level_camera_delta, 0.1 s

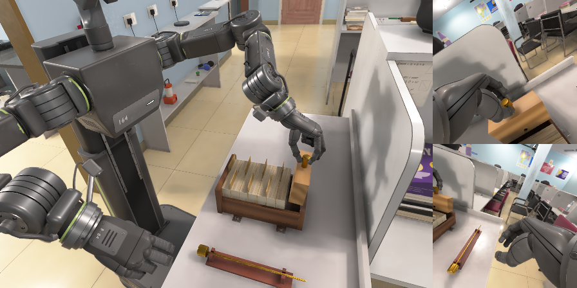R -126 387 243, 30 91 30, 85 -11 -52, 16, tips 13 25 104, 20 54 105, 5 54 105, -8 34 56, -18 33 50. L 176 412 475, 4 97 -24, -94 11 31, 12, tips 13 -26 104, 20 -49 105, 6 -52 105, -8 -35 47, -18 -35 42. Base. Camera 598, -5 59 80, 100 8 0

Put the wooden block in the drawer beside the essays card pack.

R500500500500500500501t500500500i500500500m500500500l500500500 L494508503500500501488t502484495i498506497m499509496r500500500l500500500 B500500500
